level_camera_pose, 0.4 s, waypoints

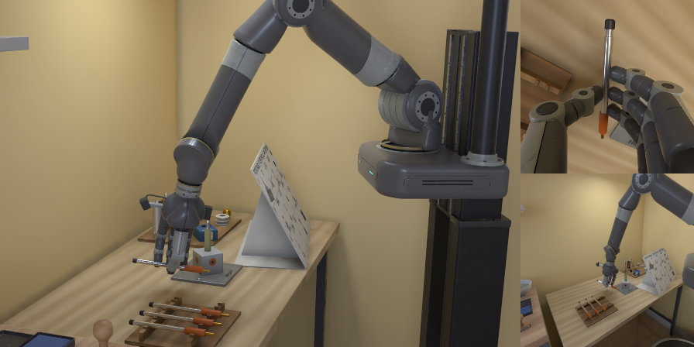R -198 575 1573, -22 97 7, -20 -12 97, 3, tips 0 -17 175, 30 10 178, 0 10 178, -30 10 178. Base. Camera 656, 0 22 98, 100 -2 0
R450644643478597507480488597003t500500500i500500500m500500500r500500500 B500500500

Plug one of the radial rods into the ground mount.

R441645657475588540461453579000t500527486i500486493m500486493r500485493
